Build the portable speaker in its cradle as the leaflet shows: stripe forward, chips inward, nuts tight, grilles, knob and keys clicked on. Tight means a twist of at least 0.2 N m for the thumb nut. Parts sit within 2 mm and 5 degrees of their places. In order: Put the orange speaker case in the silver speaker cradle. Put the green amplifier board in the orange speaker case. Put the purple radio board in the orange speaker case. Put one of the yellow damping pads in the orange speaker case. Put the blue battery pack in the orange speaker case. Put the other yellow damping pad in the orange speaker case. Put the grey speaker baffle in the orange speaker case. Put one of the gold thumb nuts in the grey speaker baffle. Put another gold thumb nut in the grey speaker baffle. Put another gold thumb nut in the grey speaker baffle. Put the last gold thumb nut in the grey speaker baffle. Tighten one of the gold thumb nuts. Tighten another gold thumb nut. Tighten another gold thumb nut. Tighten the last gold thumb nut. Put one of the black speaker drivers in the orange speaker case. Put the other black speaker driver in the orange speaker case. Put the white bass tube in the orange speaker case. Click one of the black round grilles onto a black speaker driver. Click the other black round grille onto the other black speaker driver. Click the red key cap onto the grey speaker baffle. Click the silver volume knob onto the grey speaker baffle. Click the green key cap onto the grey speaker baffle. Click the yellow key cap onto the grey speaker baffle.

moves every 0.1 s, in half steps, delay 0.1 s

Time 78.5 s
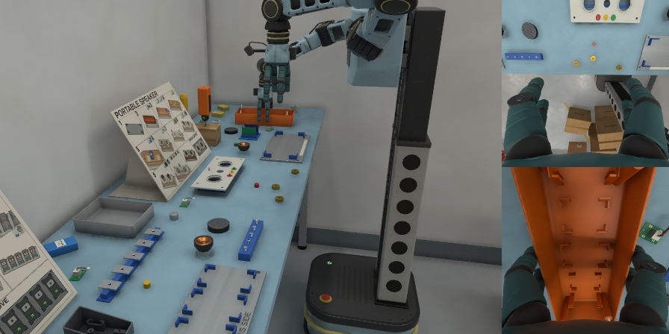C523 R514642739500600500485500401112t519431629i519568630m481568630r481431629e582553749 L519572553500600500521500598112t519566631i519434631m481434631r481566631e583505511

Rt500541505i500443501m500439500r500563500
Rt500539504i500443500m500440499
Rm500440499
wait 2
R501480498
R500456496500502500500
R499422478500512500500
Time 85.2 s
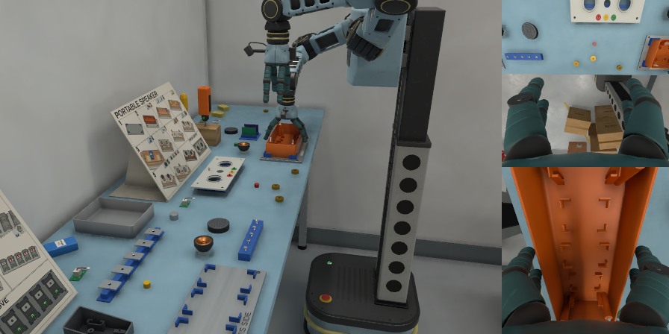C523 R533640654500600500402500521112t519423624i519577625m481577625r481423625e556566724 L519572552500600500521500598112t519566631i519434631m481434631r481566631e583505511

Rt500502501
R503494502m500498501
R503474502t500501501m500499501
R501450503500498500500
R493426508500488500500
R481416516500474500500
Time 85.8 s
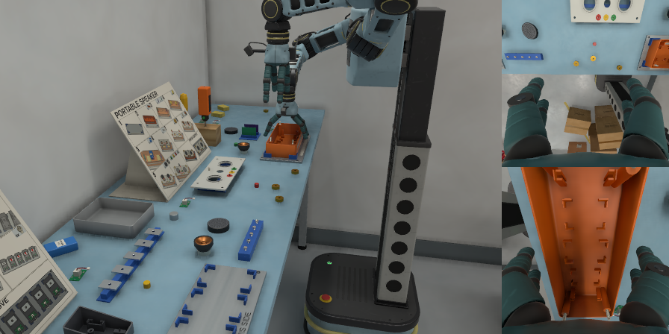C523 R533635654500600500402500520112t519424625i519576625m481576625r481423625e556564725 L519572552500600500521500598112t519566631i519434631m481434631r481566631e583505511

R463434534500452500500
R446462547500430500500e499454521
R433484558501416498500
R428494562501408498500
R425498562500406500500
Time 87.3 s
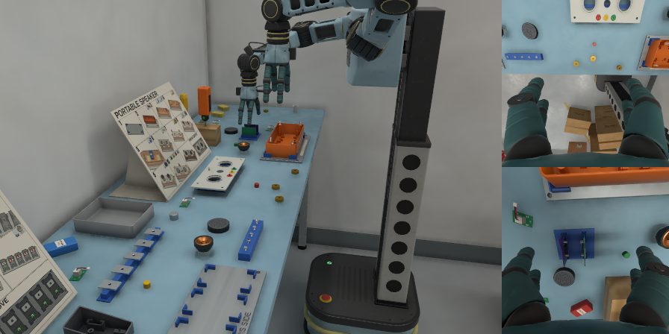C523 R497629683501600499478500403112t519424625i519576625m481576625r481423625e555552729 L519572552500600500521500598112t519566631i519434631m481434631r481566631e583505511

hold
R502500501500500500500
hold
hold
hold
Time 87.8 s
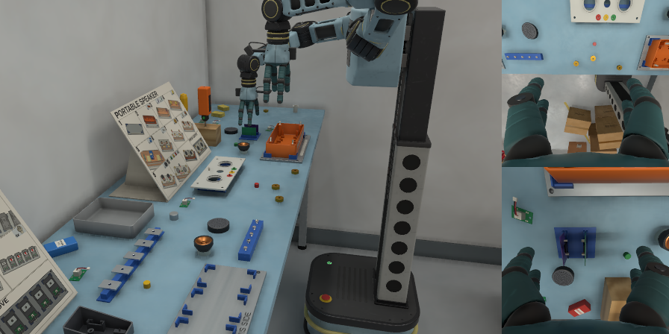C523 R497629683500600500480500402112t519424625i519576625m481576625r481423625e555552729 L519572552500600500521500598112t519566631i519434631m481434631r481566631e583505511

Rt500512506i500487506m500487506r500513506
hold
Rt500511505m500488505
Rt500510502i500492502m500492502r500508503
Rt500513501i500486501m500486501r500515501
Rt500512500i500487500m500487500
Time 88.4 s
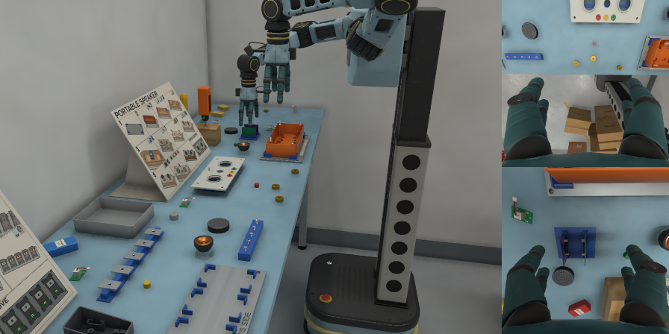C523 R497629683500600500480500402111t519437631i519564631m481564631r481436630e554552728 L519572552500600500521500598112t519566631i519434631m481434631r481566631e583505511

Rt500511500i500488500m500488500r500512500
Rt500511500i500489500m500489500r500511500
Rt500511500i500488500m500488500r500512500
Rt500511500i500488500m500488500r500512500
Rt500511500i500488500m500488500r500511500
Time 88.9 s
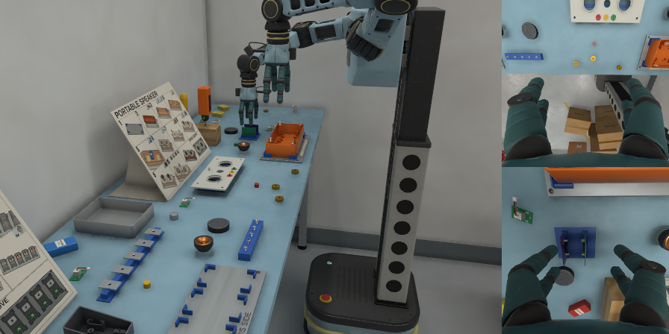C523 R497629683500600500480500402074t519456631i519546631m481546631r481454631e554552728 L519572552500600500521500598112t519566631i519434631m481434631r481566631e583505511

Rt500512500i500488500m500488500r500512500
Rt500512500i500488500m500488500r500512500
Rt500512500i500488500m500488500r500512500
Rt500513500i500488500m500488500r500512500
Rt500512500i500488500m500488500r500513500
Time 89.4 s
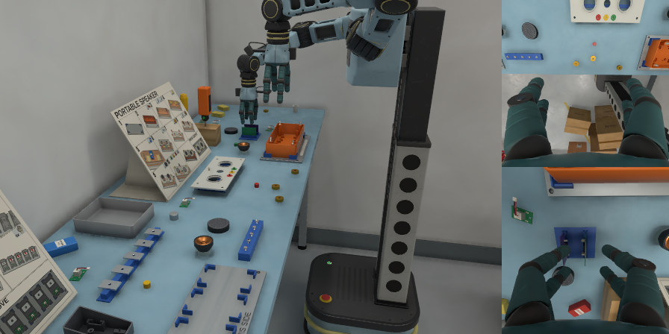C523 R497629683500600500480500402040t519473631i519529631m481529631r481470631e554552728 L519572552500600500521500598112t519566631i519434631m481434631r481566631e583505511

Rt500506500i500489500m500492500r500511500
Rt500504500i500494500m500494500r500506500
Rt500503499i500497499m500497499r500503499
Rt500507498i500492497m500491497r500508497
R502508501t500500499i500499500m500498500r500502500
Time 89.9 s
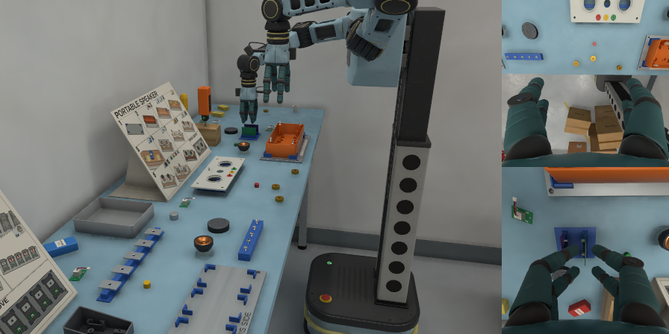C523 R497629683500600500480500402016t519485631i519516631m481517631r481483631e554552728 L519572552500600500521500598112t519566631i519434631m481434631r481566631e583505511

R502522501t500498500
R502534501500502500500t500497501r500498501
R502538501
R503534502
R502530501
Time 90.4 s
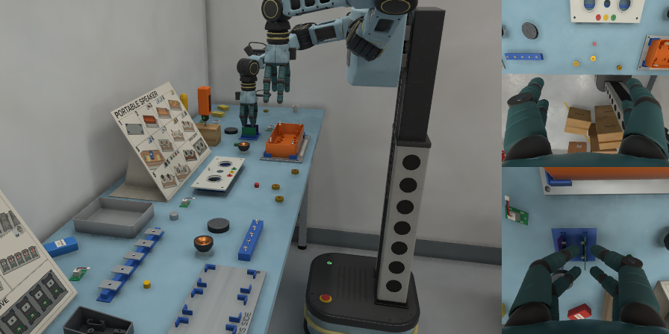C523 R497634683501600500479500402014t519485631i519515631m481515631r481485631e554555727 L519572552500600500521500598112t519566631i519434631m481434631r481566631e583505511

R502522501
R502514501
hold
hold
hold
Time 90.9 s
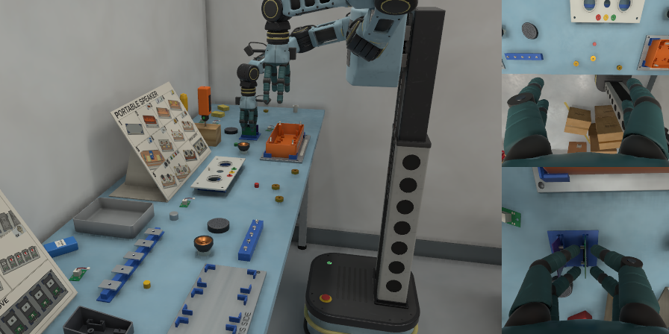C523 R497638683501600500479500402014t519485631i519515631m481515631r481485631e554557726 L519572552500600500521500598112t519566631i519434631m481434631r481566631e583505511

Rt500505500i500495500m500495500r500505500
hold
Rt500505500i500495500m500495500
Rt500505500i500495500m500495500r500505500
Rt500505500i500495500m500495500r500505500
Rt500505500i500495500m500495500r500505500
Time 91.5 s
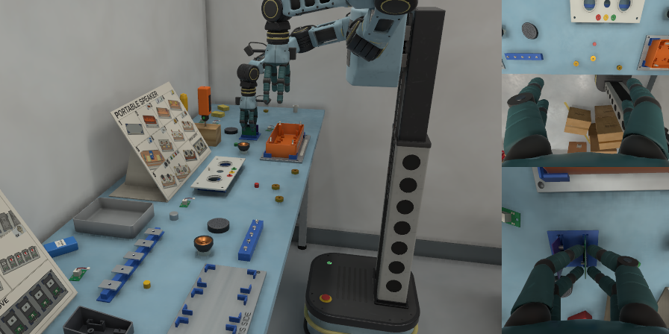C523 R497638683500600500479500402003t519491631i519510631m481510631r481490631e554557726 L519572552500600500521500598112t519566631i519434631m481434631r481566631e583505511

Rt500505498i500492497m500492497r500507497
Rt500516490i500475484m500475484r500524485
Rt500526481i500462469m500462469r500537470
Rt500529479i500459464m500459463r500539465
Rt500528480i500461465m500460464
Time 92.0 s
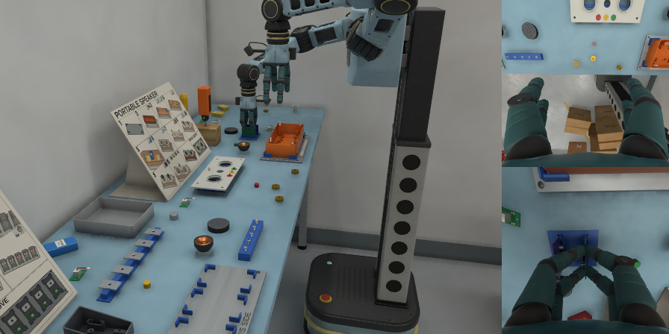C523 R497638683500600500479500402000t519495630i519506630m481506630r481495630e554557726 L519572552500600500521500598112t519566631i519434631m481434631r481566631e583505511

hold
Ri500461465
R503490502
R503474502
R502450501
R502428501
R511418486e498460511
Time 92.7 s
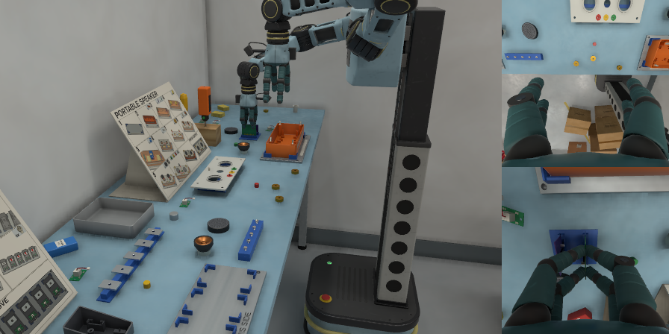C523 R497635683500600500479500402000t519495630i519506630m481506630r481495630e554555727 L519572552500600500521500598112t519566631i519434631m481434631r481566631e583505511

R527418458
R547436426
R565460399
R576480382500500500500
R581492374
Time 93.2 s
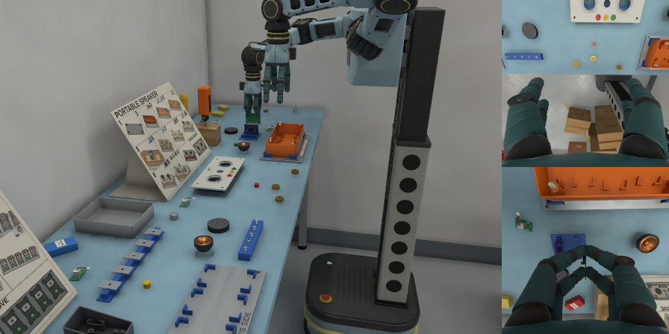C523 R502621674500600500479500402000t519495630i519506630m481506630r481495630e554549728 L519572552500600500521500598112t519566631i519434631m481434631r481566631e583505511

R583496370e464508443
R583496370e462508435
R583496370e461508425
R585498371
R573512390
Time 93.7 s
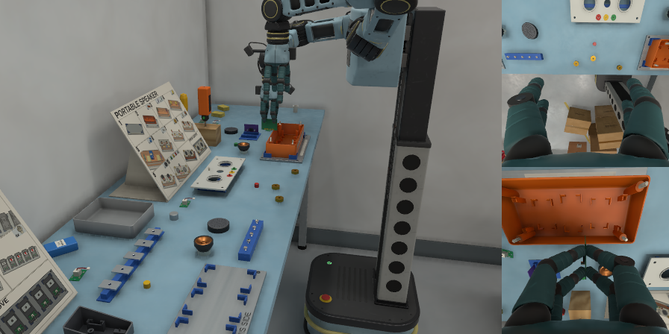C523 R518620648500600501479500402000t519495630i519506630m481506630r481495630e547551717 L519572552500600500521500598112t519566631i519434631m481434631r481566631e583505511

R553534420t500527481
R531542456
R517532480
hold
hold
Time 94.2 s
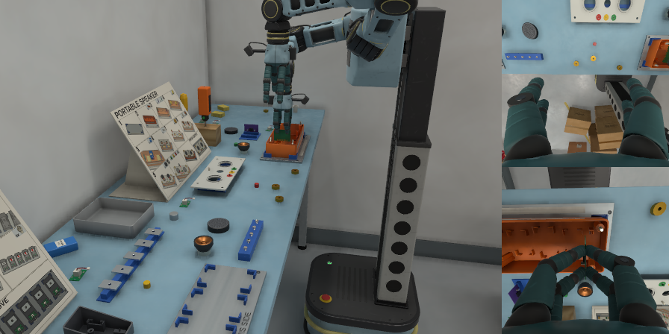C523 R528625632500600500479500402000t519495630i519506630m481506630r481495630e543555705 L519572552500600500521500598112t519566631i519434631m481434631r481566631e583505511

hold
hold
R498508492499498502500
R496514484498498503500
R496514484
R499510490
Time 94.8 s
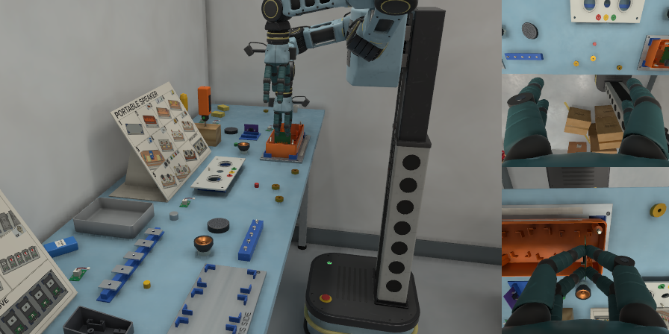C523 R528627630500600500479500402000t519495630i519506630m481506630r481495630e543556704 L519572552500600500521500598112t519566631i519434631m481434631r481566631e583505511

R499512497
R502518501
R502518501
hold
hold
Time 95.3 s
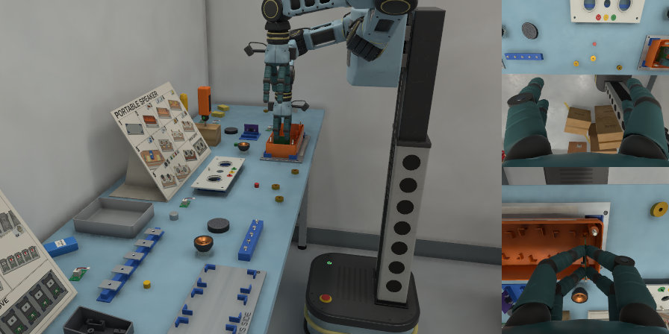C523 R527630629499600499480499402000t519495630i519506630m481506630r481495630e543558703 L519572552500600500521500598112t519566631i519434631m481434631r481566631e583505511

hold
hold
R503508502
R503518502
R502528501
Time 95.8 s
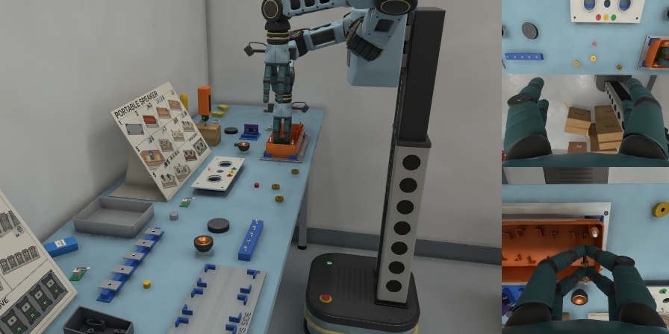C523 R528632629499600499480499402000t519495630i519506630m481506630r481495630e543558702 L519572552500600500521500598112t519566631i519434631m481434631r481566631e583505511

R502528501t500526482i500461464m500460463r500538466
R502520501
hold
hold
hold
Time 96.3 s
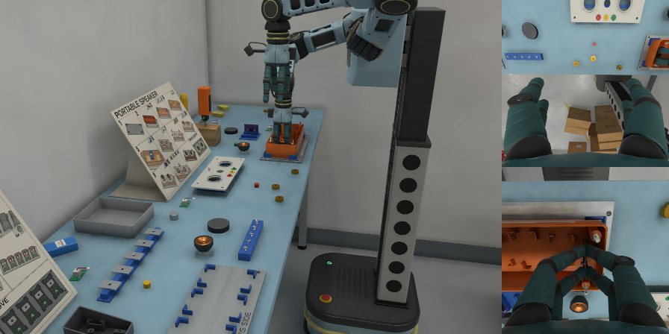C523 R527636629499600499480499402000t519495630i519506630m481505630r481495630e544561702 L519572552500600500521500598112t519566631i519434631m481434631r481566631e583505511

hold
Rt500514492i500477485m500476485r500523486
Rt500501500i500501500m500501500r500501500
Rt500498500i500502500m500502500r500498500
Rt500496500i500504500m500504500r500496500
R502500501t500493500i500506500m500506500r500493500
Rt500492501i500507500m500507500r500492500
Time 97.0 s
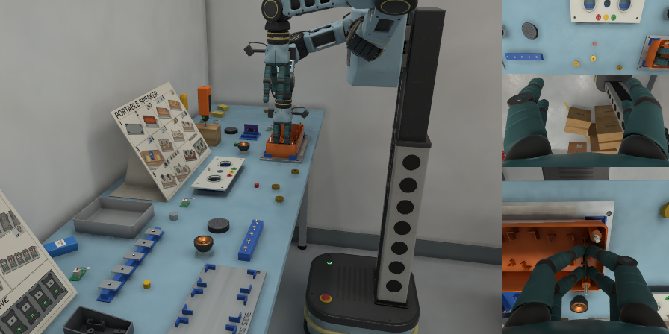C523 R528636629499600499480499402001t519492630i519509631m481509631r481492630e544561702 L519572552500600500521500598112t519566631i519434631m481434631r481566631e583505511

Rt500494501i500508500m500507500r500494500
R502500501t500497501i500507501m500507501
R503486499i500507501
R501460498i500507502m500507501r500500501
R496434511m500506501e494466517
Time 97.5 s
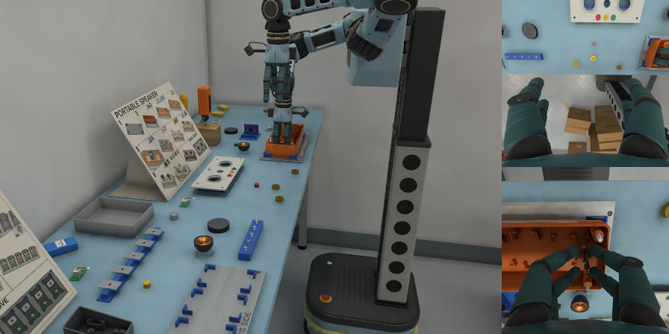C523 R528635629499600499480499402014t519485631i519515630m481515631r481485630e544561702 L519572553500600500521500598112t519566631i519434631m481434631r481566631e583505511

R486416538i500502501m500502501e499452541
R473424572i500498500m500498500e508452563
R460448602i500497500m500496500e522462581
R452474623501500498500i500497500e532472587
R446490633
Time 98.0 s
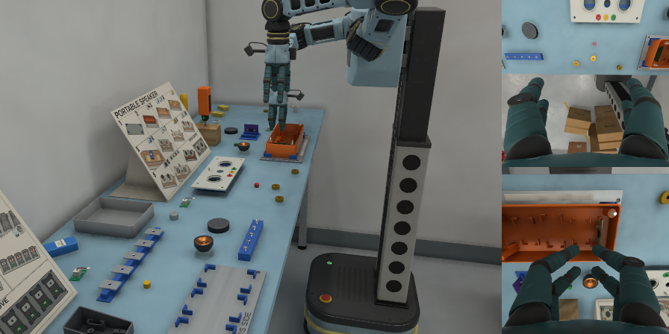C523 R523622640498600499480499402016t519485631i519517631m481516631r481485631e545553711 L519572552500600500521500598112t519566631i519434631m481434631r481566631e583505511

R444496636
R445498637
R444500639503500499500
R444500639
R445504637
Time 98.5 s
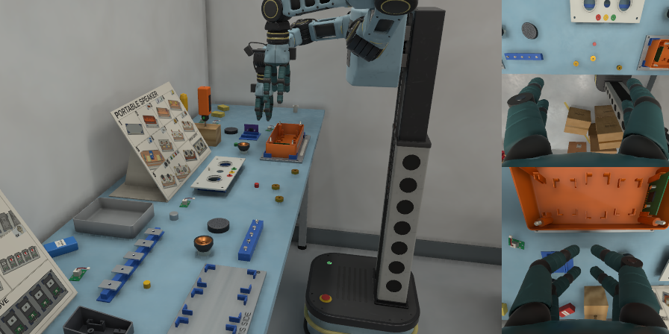C523 R511621667499600499480499402015t519485631i519515631m481515631r481485631e553550728 L519572552500600500521500598112t519566631i519434631m481434631r481566631e583505511

R446512636e530494535
R452526618e522502522
R463544592e511512509
R477548561e503518499
R489534533e499514497
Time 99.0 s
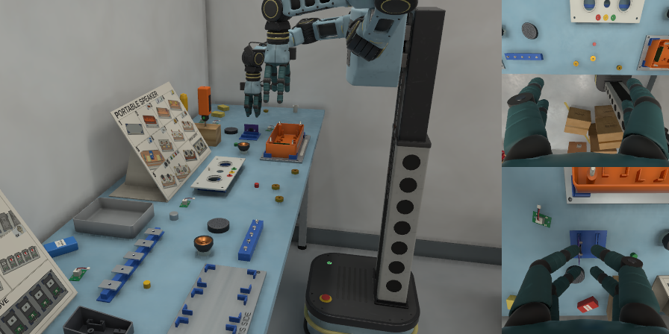C523 R500626691500600499480499402015t519485631i519515631m481515631r481485631e560549735 L519572553500600500521500598112t519566631i519434631m481434631r481566631e583505511

R496516514502500501500e498506496
hold
hold
hold
R503516499
R501532498
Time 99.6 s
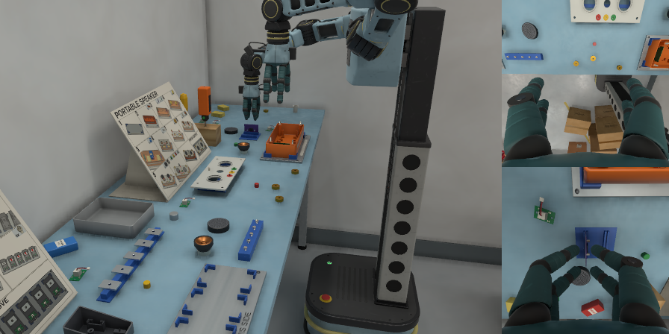C523 R499629694500600500480500402015t519485631i519515631m481515631r481485631e560551735 L519572552500600500521500598112t519566631i519434631m481434631r481566631e583505511

R501540498
R500538500
R500532500
R503526499
R502518501
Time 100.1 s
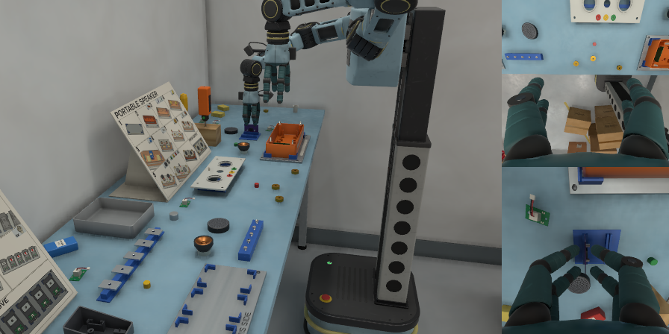C523 R499636693500600500480500402015t519485631i519515631m481515631r481485631e559554733 L519572552500600500521500598112t519566631i519434631m481434631r481566631e583505511

hold
hold
hold
hold
Rt500505500i500494500m500495500r500506500
hold
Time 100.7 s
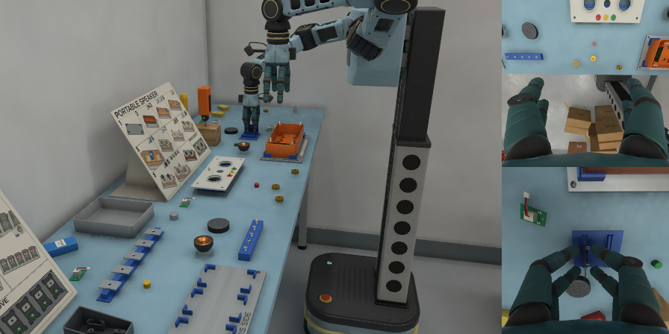C523 R499639693500600500480500402014t519485631i519515631m481515631r481485631e559555732 L519572552500600500521500598112t519566631i519434631m481434631r481566631e583505511

Rt500506500i500494500m500495500r500506500
Rt500506500i500494500m500495500r500506500
Rt500506500i500494500m500495500r500506500
Rt500505500m500495500
Rt500506497i500490495m500491496r500510495
